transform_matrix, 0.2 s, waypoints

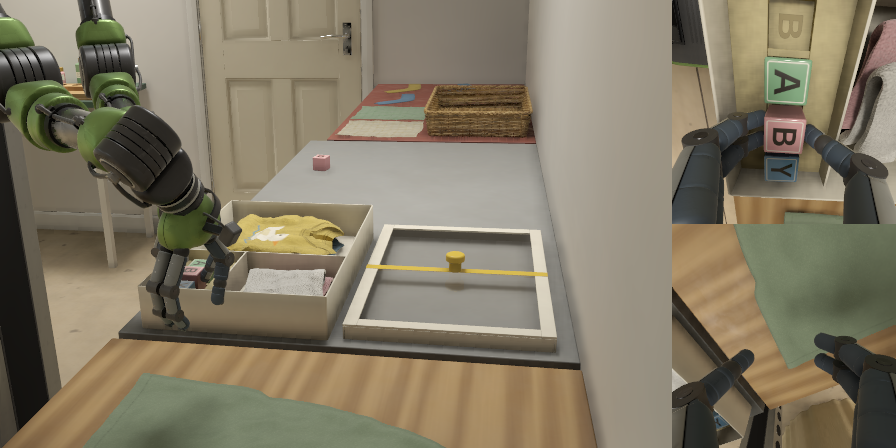R 606 -505 140, 0 0 -100, -34 -94 0, 61, tips 0 -39 145, 12 38 146, -12 39 146. L 475 -237 67, 0 0 -100, 100 0 0, 33, tips 0 25 145, 12 -25 147, -12 -24 146. Base. Camera 1002 -1363 560, -22 92 -32, 97 23 -3
right matrix: 0.940 -0.341 -0.004 0.606 -0.341 -0.940 0.003 -0.505 -0.005 -0.001 -1.000 0.140; gripper: 0.061; thumb: 0.000 -0.039 0.145; index: 0.012 0.038 0.146; middle: -0.012 0.039 0.146
left matrix: -0.004 1.000 -0.005 0.475 1.000 0.004 0.002 -0.237 0.002 -0.005 -1.000 0.067; gripper: 0.033; thumb: 0.000 0.025 0.145; index: 0.012 -0.025 0.147; middle: -0.012 -0.024 0.146
base: 0.000 0.000 0.000

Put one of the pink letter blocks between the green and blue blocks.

right index: 0.012 0.039 0.146
left matrix: -0.003 1.000 -0.005 0.474 1.000 0.003 0.002 -0.236 0.002 -0.005 -1.000 0.062; gripper: 0.018; thumb: 0.000 0.014 0.142; index: 0.012 -0.013 0.144; middle: -0.012 -0.013 0.142
